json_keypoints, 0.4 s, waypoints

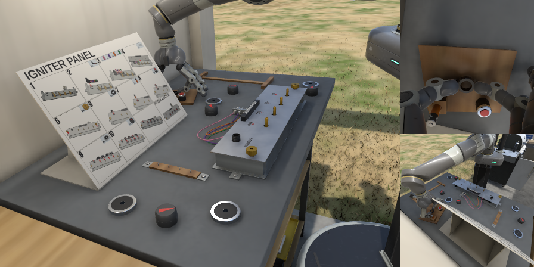R 716 -340 18, -3 1 -100, -100 7 3, 24, tips 0 -26 157, 30 110 168, 0 21 160, -30 111 168. Base. Camera 538 795 428, 8 -89 -46, -100 -5 -8
{"arm": {"points": [720.4, -340.8, 138.0, 738.5, -341.7, 17.3, 694.2, -338.6, 18.8], "thumb": [0.0, -26.5, 157.3], "index": [30.3, 110.1, 167.8], "middle": [0.0, 21.2, 159.9], "ring": [-30.3, 110.8, 167.6]}, "base": [0.0, 0.0, 0.000]}

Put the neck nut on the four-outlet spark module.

{"arm": {"points": [689.7, -327.0, 177.1, 706.2, -324.9, 56.5, 665.8, -329.2, 57.8], "thumb": [0.0, -25.4, 157.5], "index": [30.3, 110.9, 167.4], "middle": [0.0, 19.2, 158.8], "ring": [-30.3, 110.4, 167.8]}, "base": [0.3, 0.0, 0.000]}
